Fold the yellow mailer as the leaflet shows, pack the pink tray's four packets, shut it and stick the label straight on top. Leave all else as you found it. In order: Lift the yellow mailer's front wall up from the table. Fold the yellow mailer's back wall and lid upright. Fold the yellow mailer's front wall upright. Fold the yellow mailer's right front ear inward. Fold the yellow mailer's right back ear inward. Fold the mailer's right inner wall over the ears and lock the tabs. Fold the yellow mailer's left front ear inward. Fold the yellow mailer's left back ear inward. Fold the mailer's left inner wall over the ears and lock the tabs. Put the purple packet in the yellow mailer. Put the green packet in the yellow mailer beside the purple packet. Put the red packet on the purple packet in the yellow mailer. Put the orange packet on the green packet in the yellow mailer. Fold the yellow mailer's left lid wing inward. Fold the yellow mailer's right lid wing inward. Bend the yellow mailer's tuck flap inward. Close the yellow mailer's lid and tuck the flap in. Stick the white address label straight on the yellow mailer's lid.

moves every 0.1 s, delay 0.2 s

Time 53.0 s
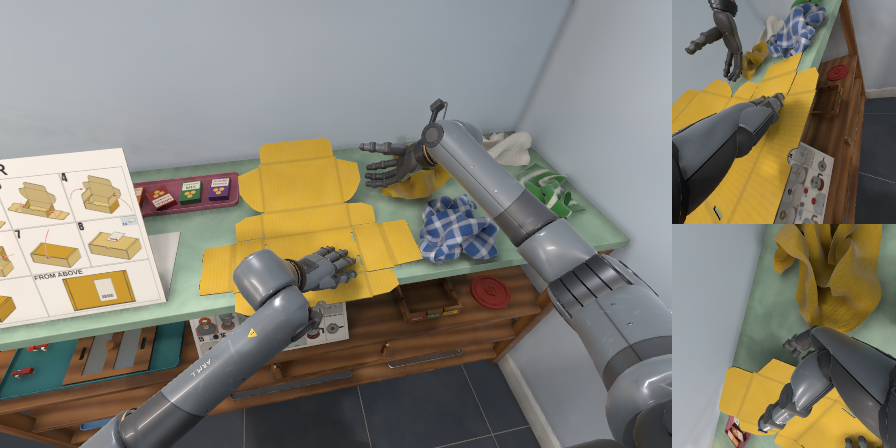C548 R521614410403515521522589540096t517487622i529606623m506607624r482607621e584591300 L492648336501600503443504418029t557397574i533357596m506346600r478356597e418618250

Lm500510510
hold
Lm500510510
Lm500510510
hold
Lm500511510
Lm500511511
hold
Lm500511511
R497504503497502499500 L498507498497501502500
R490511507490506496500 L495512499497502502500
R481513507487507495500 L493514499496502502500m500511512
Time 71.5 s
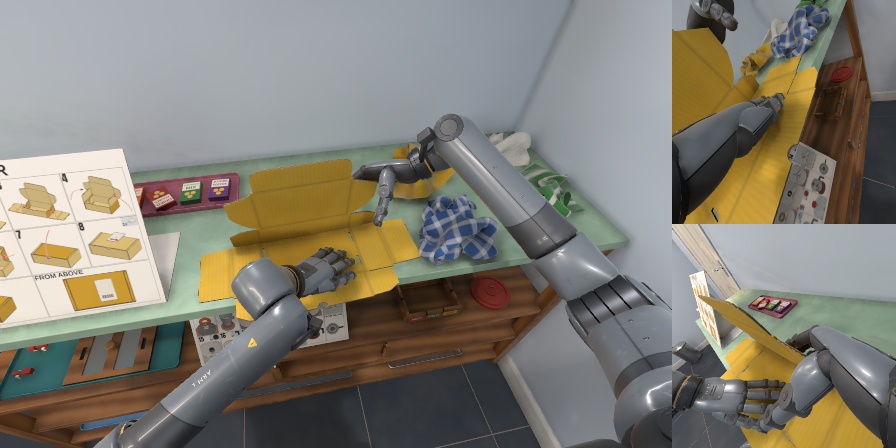C547 R512613365449562440434516573096t517487622i529607623m506608625r482607621e588594295 L492649336504600507445508417029t557397574i533357596m506347600r478356597e418619247

R512527494507477503500 L498516498502499498500m500521519
R509523496502483503500 L498514498
R505517497499490502500m500498500 L497512498497499501500m500520518
R503512498498495500500
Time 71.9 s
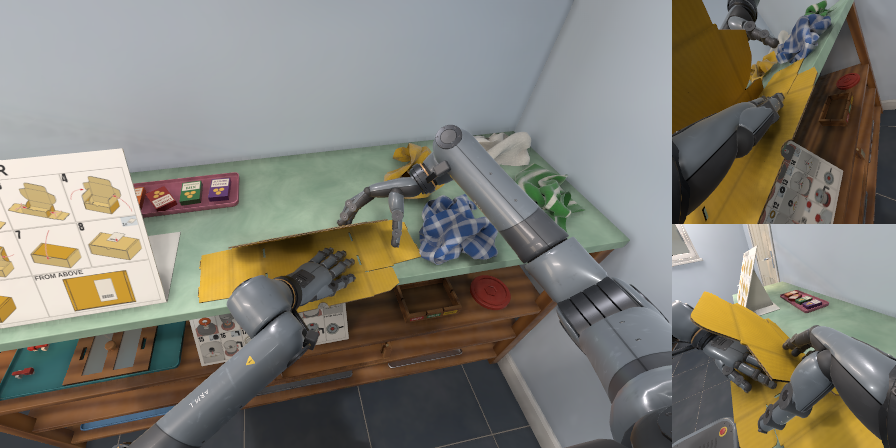C548 R518624360466571438413500549096t517487622i529607623m506608624r482607621e586596295 L492652336510598517446519418028t557397574i533357596m506347601r478356597e417621241

R502510497
hold
R500508498m500496501 L497509498495500502500
Rm500495501
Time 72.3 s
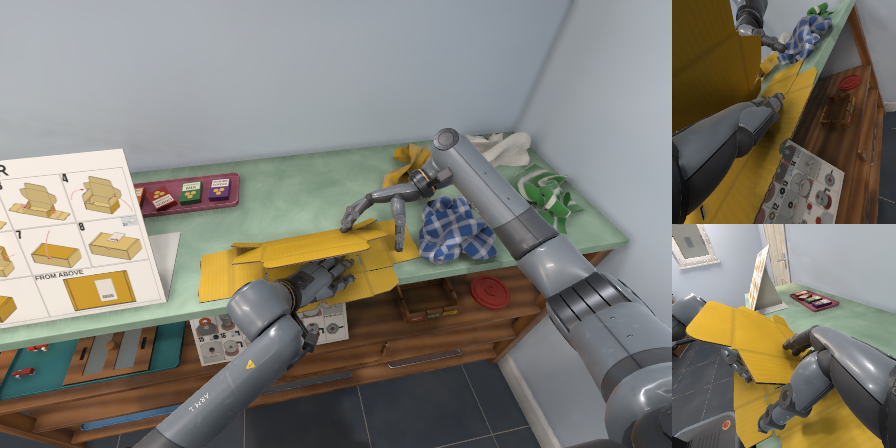C547 R519626360467570437410497543096t517487622i529607623m506610624r482609620e583596297 L492652337510598518446521418029t557397574i533357596m506347601r478356597e418621240

Rr500497502
Rm500494501r500496502
Rm500494502 Lm500520517
Rm500494502r500495502
Rm500494502
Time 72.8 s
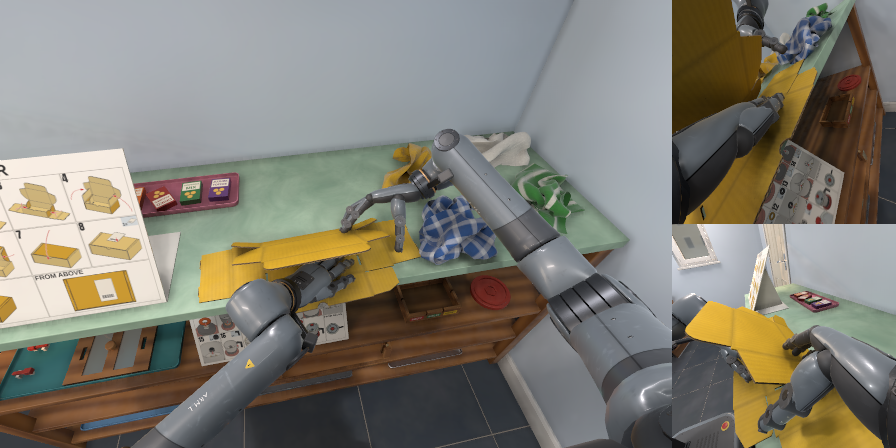C547 R519627360467570437410497543096t517487622i529607623m506609624r482609621e584596296 L492652337511598518446521419028t557397574i533357596m506347601r478356597e417621240

Rm500493501 Lm500520517
Rm500493501r500495501
hold
hold
Rm500493502
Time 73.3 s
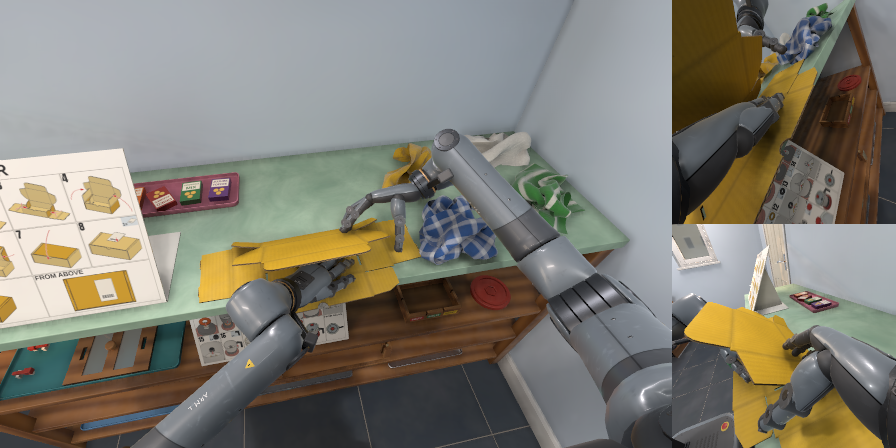C547 R519627360467570437410496543096t517487622i529607623m506608624r482608621e584596296 L492652337511598518446521419028t557397574i533357596m506347601r478356597e417621240

hold
Rr500495502
hold
hold
